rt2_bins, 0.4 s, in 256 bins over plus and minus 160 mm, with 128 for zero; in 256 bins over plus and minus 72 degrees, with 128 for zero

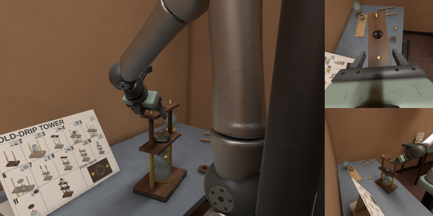R 415 -189 314, 16 -72 -68, -98 -22 -1, 80. Base. Camera -101 395 550, 61 -75 -27, -78 -63 0

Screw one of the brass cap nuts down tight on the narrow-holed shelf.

0 125 143 146 128 128 128 71 128 128 128
